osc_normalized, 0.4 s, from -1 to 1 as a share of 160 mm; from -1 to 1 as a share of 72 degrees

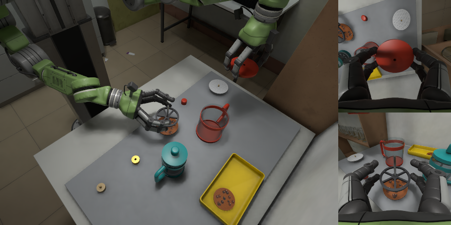R 580 2 96, 78 58 -24, 59 -80 0, 70, tips 18 -43 147, 18 43 147, -18 45 147, -18 -44 146. L 673 233 214, 0 0 -100, 26 97 0, 74, tips 18 46 147, 18 -44 147, -18 -45 147, -18 45 147. Base. Camera 825 -265 600, -39 44 -81, 71 70 4

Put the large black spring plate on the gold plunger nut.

[0.001, 0.000, 0.343, 0.000, 0.000, 0.000, -0.12, 0.000, 0.000, 0.000, 0.000, 0.000, 0.000, 0.000, -0.006, 0.000, 0.000, 0.009, 0.008, 0.000, 0.000, 0.000, 0.000, 0.000, 0.000, 0.07, 0.000, 0.000, 0.000, 0.000, 0.006, -0.005, 0.000, 0.000, 0.000, 0.000, 0.000, 0.000, 0.000, 0.000, 0.000]
